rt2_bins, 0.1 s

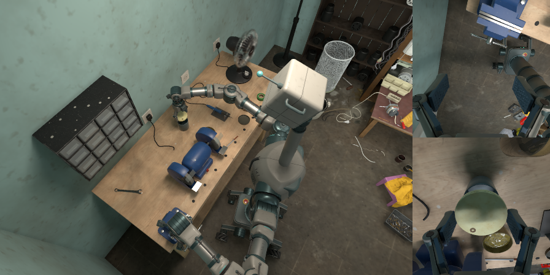R 645 -296 139, 0 -1 -100, -40 -92 1, 79. L 337 421 322, 0 0 -100, 0 -100 0, 96. Base. Camera 148 574 1472, 19 -48 -86, -95 -29 -4

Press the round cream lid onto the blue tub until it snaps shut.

0 128 128 120 128 128 128 70 128 128 128 128 128 128 0 128 128 128
